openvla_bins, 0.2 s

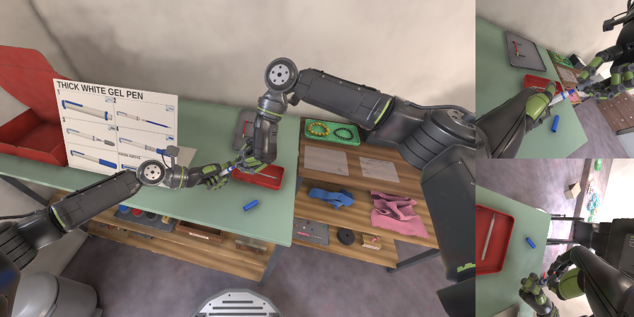R 11 10 515, -68 44 58, 40 89 -22, 3, tips 15 36 124, 23 55 125, 6 54 125, -10 43 56, -22 42 51. L -14 88 569, 81 58 -4, -41 53 -74, 0, tips 54 -100 78, 23 -46 56, 5 -44 52, -13 -42 46, -29 -42 45. Base. Head 0 49. Camera 569, 0 -65 -76

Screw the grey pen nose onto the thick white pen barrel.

122 132 133 128 127 127 0 128 128 128 128 128 128 128 128 128 128 128 128 128 128 128 128 128 128 128 128 128 0 128 128 128 128 128 128 128 128 128 128 128 128 128 128 128 128 128 128 128 128
